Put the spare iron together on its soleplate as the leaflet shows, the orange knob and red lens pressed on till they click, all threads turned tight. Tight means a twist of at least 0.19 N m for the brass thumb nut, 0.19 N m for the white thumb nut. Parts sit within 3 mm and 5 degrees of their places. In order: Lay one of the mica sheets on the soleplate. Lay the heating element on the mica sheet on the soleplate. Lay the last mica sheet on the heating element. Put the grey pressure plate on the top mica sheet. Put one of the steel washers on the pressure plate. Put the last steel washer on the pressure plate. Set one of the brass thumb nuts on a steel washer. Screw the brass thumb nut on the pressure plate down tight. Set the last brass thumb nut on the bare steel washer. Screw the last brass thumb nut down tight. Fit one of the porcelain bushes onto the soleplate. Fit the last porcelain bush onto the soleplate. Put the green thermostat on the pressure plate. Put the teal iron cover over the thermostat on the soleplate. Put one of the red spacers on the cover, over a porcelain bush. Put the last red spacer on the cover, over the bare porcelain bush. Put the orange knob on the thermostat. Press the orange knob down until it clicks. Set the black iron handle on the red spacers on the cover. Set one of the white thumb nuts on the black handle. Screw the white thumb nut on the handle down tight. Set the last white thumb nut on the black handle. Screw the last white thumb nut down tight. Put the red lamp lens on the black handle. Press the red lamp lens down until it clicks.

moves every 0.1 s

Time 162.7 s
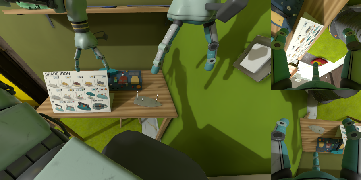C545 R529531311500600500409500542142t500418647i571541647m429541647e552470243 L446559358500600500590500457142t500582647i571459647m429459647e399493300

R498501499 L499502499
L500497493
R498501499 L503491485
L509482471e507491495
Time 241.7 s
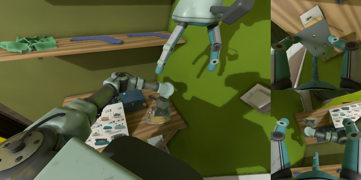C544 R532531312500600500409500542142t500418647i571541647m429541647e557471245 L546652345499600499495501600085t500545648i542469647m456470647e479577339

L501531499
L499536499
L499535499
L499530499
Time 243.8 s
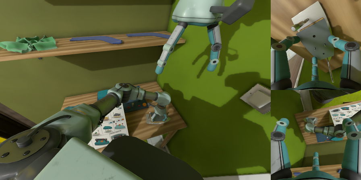C544 R532531312500600500409500542142t500418647i571541647m429541647e557471245 L546672345499600500495500600085t500546648i542469647m456470647e481590334

L500501499
hold
hold
L500505499
L500510499
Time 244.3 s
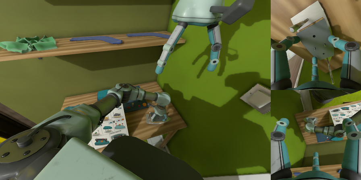C544 R532531312500600500409500542142t500418647i571541647m429541647e557471245 L546673345499600500495500600085t500546648i542469647m456470647e481591334

L500512499
L500510499
hold
L500502499
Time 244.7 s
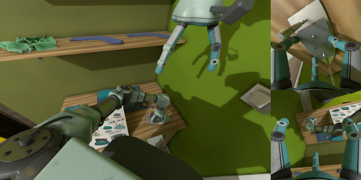C544 R532531312500600500409500542142t500418647i571541647m429541647e557471245 L546677345499600500495500600085t500546648i542469647m456470647e482593332

hold
hold
Lt500517499i500499500m495506499
Lt500527497i500499500m493508498
Lt500531495i501499500m491509497
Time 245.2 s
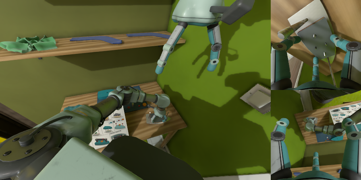C544 R532531312500600500409500542142t500418647i571541647m429541647e557471245 L546677345499600500495500600093t500558647i542470647m452475647e482593332

L499502500t500510498m494505498
Lt500490501i503502499m501497500
Lt500483503i503503500m505494502
Lt500487502i503503500
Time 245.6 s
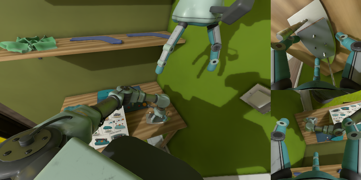C544 R532531312500600500409500542142t500418647i571541647m429541647e557471245 L546677345499600500495500600098t500561646i544470647m449476645e482593332

Li504504500m506495502
Lt500497500i504506499m507494502
L499501499500500501500i504507498m508493501
Li501502499
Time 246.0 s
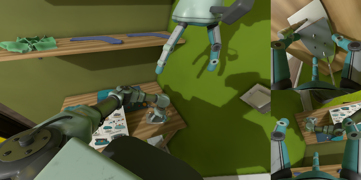C544 R532531312500600500409500542142t500418647i571541647m429541647e557471246 L546677346499600500495500600092t500555647i549476646m456469648e482593332

Li499498500m500501499
Li498496501m496504499
L499499499m495504500
L499493499m496503500
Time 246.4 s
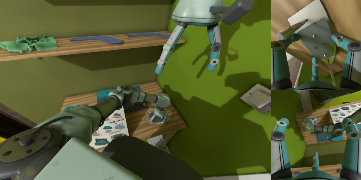C544 R532531312500600500409500542142t500418647i571541647m429541647e557471245 L546677345498600500495500600092t500555647i547473646m455471647e482593332

L499484499
L500471499
L500460499
L500454499e495466514
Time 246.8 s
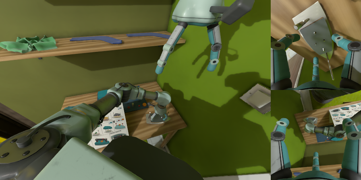C544 R532531312500600500409500542142t500418647i571541647m429541647e557471245 L546669345499600500495500600093t500555647i547473647m453473647e481588335

L500453499
L500461499
L500471498
L499484499
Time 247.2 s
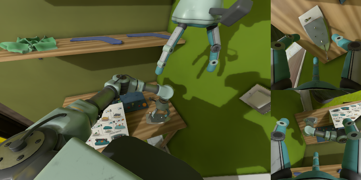C544 R532532312500600500409500542142t500418647i571541647m429541647e557471245 L546655345499600500495499600093t500555647i547473647m453473647e479579339

hold
hold
hold
Lt500504500i504498500m496497500
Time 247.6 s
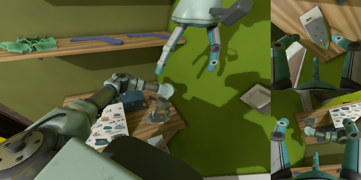C544 R532532312500600500409500542142t500418647i571541647m429541647e557471245 L546653345498600500495500600093t500555647i547473647m453473647e479577339

Lt500514500i511493500m489493500
Lt500519500i517490500m485491500
Lt500522499i516490500m484491500
Lm489494500
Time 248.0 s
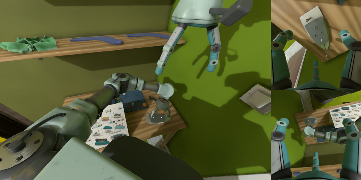C544 R532532312500600500409500542142t500418647i571541647m429541647e557471245 L546653345498600500495500600136t500578647i565462647m436463647e479577339

Lt500507500i508496500m492495500
Lm495497499
hold
hold
L500489499
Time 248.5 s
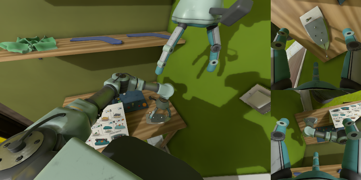C544 R532532312500600500409500542142t500418647i571541647m429541647e557471245 L546653345498600500495500600142t500582647i571459647m429459646e479577339

L499476499500499500500
L493460504500497500500
L483456510501494500500
L464469521501488501500
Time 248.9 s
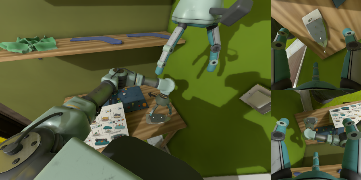C544 R532532312500600500409500542142t500418647i571541647m429541647e557471245 L544642347499600500492499600142t500582647i571459647m429459646e476570342

L448488530502482501500
L437503537502478501500
L434508540502477501500
L434509540502477501500
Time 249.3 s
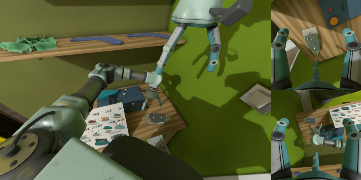C544 R532532312500600500409500542142t500418647i571541647m429541647e557471245 L525640359497600502469497595142t500582647i571459647m429459646e458566345

L434509538503477501500
L433509533503477501500
L431509528503477501500
L428510521503476501500
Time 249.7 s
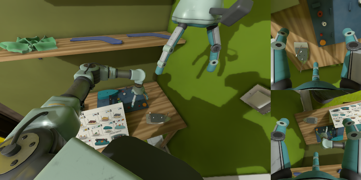C544 R532532312500600500409500542142t500418647i571541647m429541647e558471245 L501643371496600504444494583142t500582647i571459647m429459646e440567344

L426510514504476501500
L424511507504475501500
L424511502504476500500
L424511499504476500500
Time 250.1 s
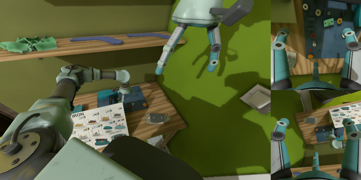C544 R532532312500600500409500542142t500418647i571541647m429541647e558471245 L475646375493600507422490562142t500582647i571459647m429459646e420567339

L425510498504476500500
L425511498504474500500e451495473
L425512498505471499500e455496472
L425513496506466499500e457495470
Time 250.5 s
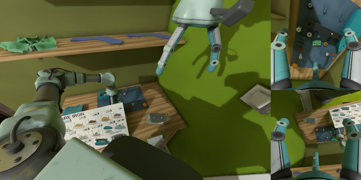C544 R533532312500600500409500542142t500418647i571541647m429541647e558471245 L449650375492599510407489535142t500582647i571459647m429459646e402566330

L426516494507462499500
L433519493507462498500
L444523493507466498500
L464526495505477499500
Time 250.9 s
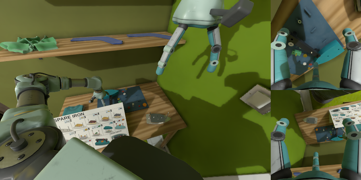C544 R533532312500600500409500542142t500418647i571541647m429541647e559471246 L425656374489599513401490490142t500582647i571459647m429459646e390566320

L483526497
L497519498
L501510499
hold
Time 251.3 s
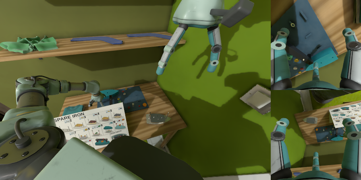C544 R533532312500600500409500542142t500418647i571541647m429541647e559471245 L420664373487598514402490480142t500582647i571459647m429459646e390569319

hold
hold
hold
hold
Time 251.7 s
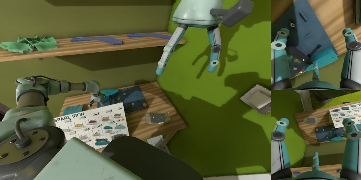C544 R533532312500600500409500542142t500418647i571541647m429541647e559471246 L420664373487598514402490480142t500582647i571459647m429459646e390569319

L502500499
hold
hold
hold
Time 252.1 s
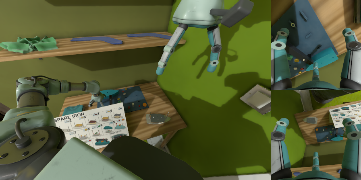C544 R533532312500600500409500542142t500418647i571541647m429541647e559471245 L420664373487598514402490481142t500582647i571459647m429459646e390569319

hold
L499509499
L497519499
L495528499
L495529499501500500500
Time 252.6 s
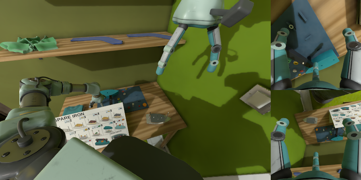C544 R533532312500600500409500542142t500418647i571541647m429541647e559471246 L420669374487598514402490481142t500582647i571459647m429459646e391571320

L496523499
L499516499
L499509498
L499505496
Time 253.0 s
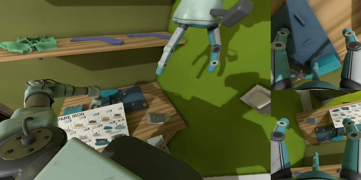C544 R533532312500600500409500542142t500418647i571541647m429541647e559471245 L419675374488598515402491481142t500582647i571459647m429459646e393574321

L498503494
L497503493500500500500
L496504494
L496505494i499500500
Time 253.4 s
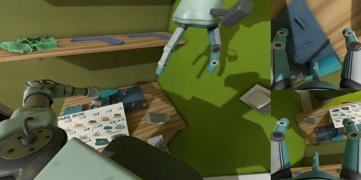C544 R533532312500600500409500542142t500418647i571541647m429541647e558471246 L418676372488598514402491481142t500582647i572458646m429459646e392574320

L497506494i498501500
L497506494
L497506494
L496505493
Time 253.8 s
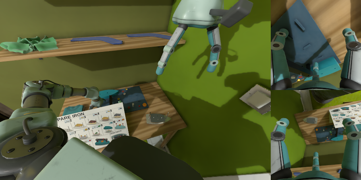C544 R533532312500600500409500542142t500418647i571541647m429541647e558471246 L417676371489598514402492480142t500582647i570457646m429459646e391574319

L496505492i500503501
L495504491i500504501
L496502492i501505501
L496497493
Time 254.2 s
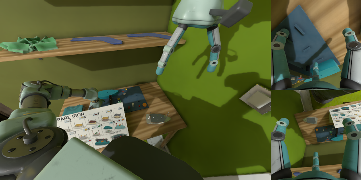C544 R533532312500600500409500542142t500418647i571541647m429541647e558471246 L415677368489598514402491480142t500582647i570459647m429459646e390574318

L499482497i501500500
L500472498
L501469499
L501473499
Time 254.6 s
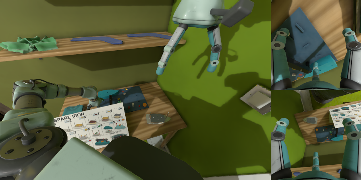C544 R533532312500600500409500542142t500418647i571541647m429541647e559471245 L415670368488598515402491480142t500582647i571459647m429459646e387570316

L501483499
hold
hold
hold
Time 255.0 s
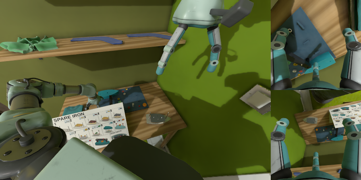C544 R533532312500600500409500542142t500418647i571541647m429541647e559471246 L415665368488598515402491481142t500582647i571459646m429459646e385568315

hold
hold
hold
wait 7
L504497503500495500500
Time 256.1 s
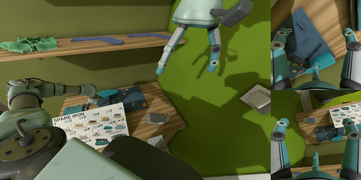C544 R533532312500600500409500542142t500418647i571541647m429541647e559471246 L415665368488598515402491480142t500582647i571459646m429459646e385568315

L507495507500489500500
L510494511500486500500e512498513
L509495510500487500500
L506496506500491500500
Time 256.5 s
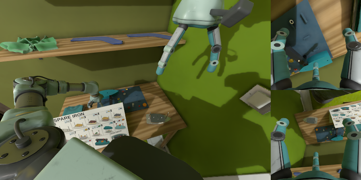C544 R533532312500600500409500542142t500418647i571541647m429541647e559471246 L418664372486598512406491466142t500582647i571459646m429459646e388568318

hold
hold
hold
hold
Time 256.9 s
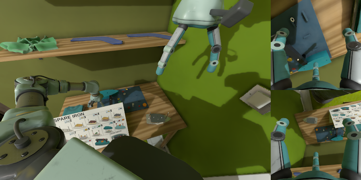C544 R533532312500600500409500542142t500418647i571541647m429541647e559471246 L418663372486598512407491464142t500582647i571459646m429459646e389568319

L500511499
L500521499
L500530499
L500530500
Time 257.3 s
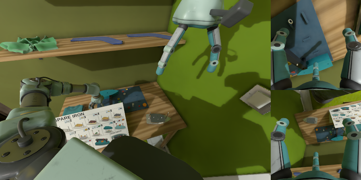C544 R533532312500600500409500542142t500418647i571541647m429541647e559471246 L418670372485598512407491464142t500582647i571459646m429459646e391571320

L500524500
L500516499
L499507496
L498502495
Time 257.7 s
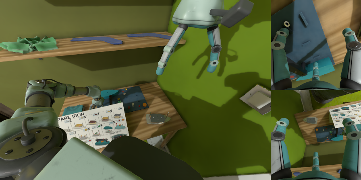C544 R533532312500600500409500542142t500418647i571541647m429541647e559471245 L418676372486598512407491464142t500582647i571459647m429459646e393574321

L498500493
L497500493
L497500492
L497500493
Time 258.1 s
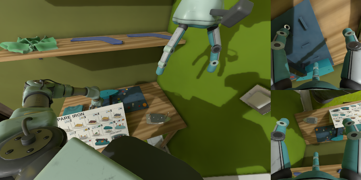C544 R533532312500600500409500542142t500418647i571541647m429541647e559471246 L417675370486598512407491464142t500582647i571459647m429459646e392574320

L497499493
L498497495
L499489497
L500480498
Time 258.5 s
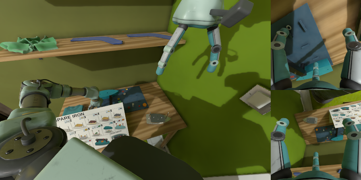C544 R533532312500600500409500542142t500418647i571541647m429541647e559471246 L416673369486598512407491464142t500582647i571459647m429459646e390573319

L500474498
L500474498
L500482498
hold
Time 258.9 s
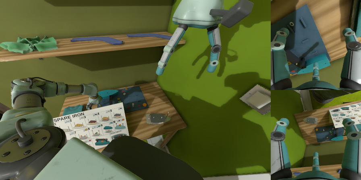C544 R533532312500600500409500542142t500418647i571541647m429541647e559471246 L416665369486598512407491464142t500582647i571459647m429459646e387569317

hold
hold
hold
hold
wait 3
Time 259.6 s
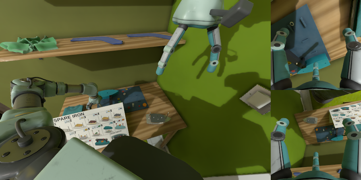C544 R533532312500600500409500542142t500418647i571541647m429541647e559471246 L416665369486598512407491464142t500582647i571459647m429459646e387569317

hold
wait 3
L502500500500506500500
L504499501500511500500
L505499502500514500500
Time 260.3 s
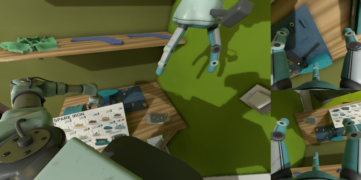C544 R533532312500600500409500542142t500418647i571541647m429541647e559471246 L416665369487598513405491471142t500582647i571459647m429459646e387569316

L504499502500513500500
L503499501
hold
hold
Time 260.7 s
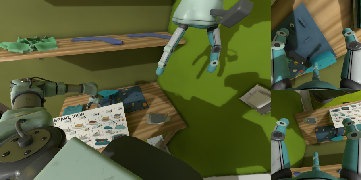C544 R533532312500600500409500542142t500418647i571541647m429541647e559471246 L417665370488598514402491480142t500582647i571459647m429459646e387569316

hold
L500511499501501500500
L499521500
L499530500
L500530500
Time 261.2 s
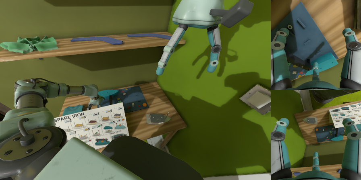C544 R533532312500600500409500542142t500418647i571541647m429541647e559471246 L417670370488598515402491481142t500582647i571459647m429459646e389571318

L500524500
L500516498
L498508496
L497504492
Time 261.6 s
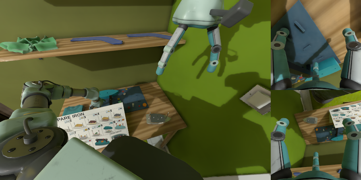C544 R533532312500600500409500542142t500418647i571541647m429541647e559471245 L417677370488598515402491481142t500582647i571459647m429459646e391574319

L496500490
L496497490500500501500
L497488493
L499479496
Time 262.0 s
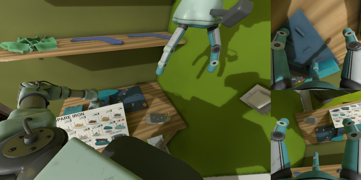C544 R533532312500600500409500542142t500418647i571541647m429541647e559471246 L415676367487598515402490481142t500582647i571459646m429459646e389573317

L500473499
L500474499
L501482499
hold
